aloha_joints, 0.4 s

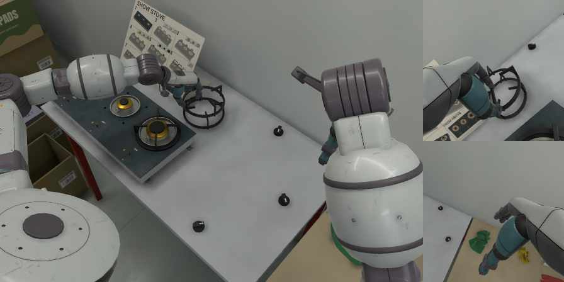R joints 136 36 -51 95 72 -115 48, 718 -171 582, 0 0 -100, 100 0 0, 119, tips 21 -14 152, 30 130 154, 6 130 155. L joints 114 76 -85 99 70 -45 25, 799 493 128, 15 -2 -99, -98 9 -15, 27, tips 21 -24 153, 22 -89 155, 9 -54 80. Torso joints 364. Base. Camera 188 -366 1183, 40 48 -78, 77 -63 1
[1.996, 1.328, -1.486, 1.730, 1.222, -0.784, 0.444, 0.23, 0.021, -0.024, 0.153, 0.022, -0.089, 0.155, 0.009, -0.054, 0.080, 2.373, 0.631, -0.891, 1.651, 1.254, -2.003, 0.840, 1.00, 0.021, -0.014, 0.152, 0.030, 0.130, 0.154, 0.006, 0.130, 0.155, 0.364, 0.000, 0.000, 0.000]

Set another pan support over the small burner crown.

[2.002, 1.333, -1.475, 1.737, 1.220, -0.790, 0.444, 0.11, 0.023, -0.053, 0.146, 0.027, -0.060, 0.147, 0.009, -0.056, 0.078, 2.373, 0.632, -0.891, 1.652, 1.254, -2.003, 0.840, 1.00, 0.021, -0.014, 0.152, 0.030, 0.130, 0.154, 0.006, 0.130, 0.155, 0.364, 0.000, 0.000, 0.000]
